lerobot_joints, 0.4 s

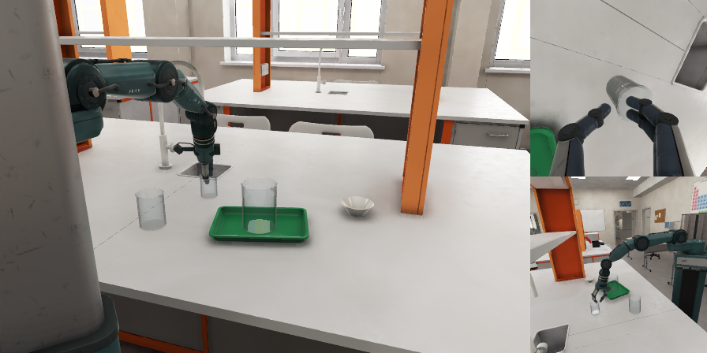R joints 47 0 85 40 13 37 -33, 528 -460 78, 31 -13 -94, 86 -38 34, 19, tips 0 -17 122, 10 16 123, -10 16 123. Torso joints 745. Camera -597 -92 503, 84 -42 -34, -45 -89 0
{"j1.pos": 47.2, "j2.pos": 0.0, "j3.pos": 84.7, "j4.pos": 40.5, "j5.pos": 13.4, "j6.pos": 37.1, "j7.pos": -33.0, "grip.pos": 18, "thumb_x.pos": 0.0, "thumb_y.pos": -17.1, "thumb_z.pos": 122.2, "index_x.pos": 9.7, "index_y.pos": 16.0, "index_z.pos": 122.6, "middle_x.pos": -9.7, "middle_y.pos": 16.0, "middle_z.pos": 122.6, "t1.pos": 744.7}

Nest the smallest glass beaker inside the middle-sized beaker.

{"j1.pos": 47.2, "j2.pos": 0.0, "j3.pos": 85.8, "j4.pos": 39.4, "j5.pos": 13.4, "j6.pos": 36.9, "j7.pos": -33.0, "grip.pos": 10, "thumb_x.pos": 0.0, "thumb_y.pos": -12.1, "thumb_z.pos": 122.2, "index_x.pos": 9.7, "index_y.pos": 12.1, "index_z.pos": 122.6, "middle_x.pos": -9.7, "middle_y.pos": 12.0, "middle_z.pos": 122.6, "t1.pos": 744.7}
